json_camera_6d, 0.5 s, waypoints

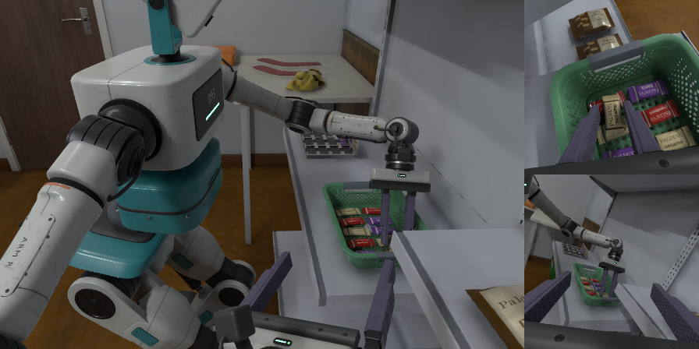R 92 122 468, 45 -38 81, 87 -3 -50, 128. L 313 155 844, -8 100 -5, -99 -7 14, 38. Base. Camera 589, -1 -87 -50
{"right": {"position": [0.092, 0.122, 0.468], "rotation": [-0.218, -0.923, -0.318, 0.868, -0.035, -0.496], "gripper": 0.128}, "left": {"position": [0.313, 0.155, 0.844], "rotation": [-0.135, -0.060, -0.989, -0.988, -0.071, 0.139], "gripper": 0.038}, "base": [0.000, 0.000, 0.000]}

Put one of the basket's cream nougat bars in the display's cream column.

{"right": {"position": [0.092, 0.122, 0.468], "rotation": [-0.218, -0.923, -0.317, 0.867, -0.034, -0.498], "gripper": 0.128}, "left": {"position": [0.313, 0.155, 0.844], "rotation": [-0.135, -0.069, -0.988, -0.988, -0.070, 0.140], "gripper": 0.022}, "base": [0.000, 0.000, 0.000]}
